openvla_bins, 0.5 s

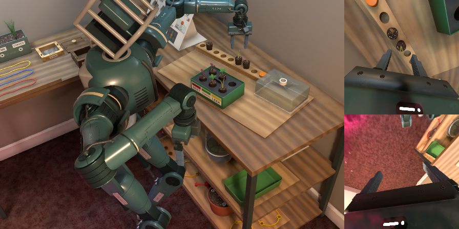R 44 104 1207, 7 74 67, 31 -66 69, 110. L 328 -337 1904, 7 75 66, -100 1 9, 53. Base. Camera 1191, -7 -74 -67

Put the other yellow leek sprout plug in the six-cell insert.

128 128 128 128 128 128 255 129 139 137 129 127 126 122 128 128 128
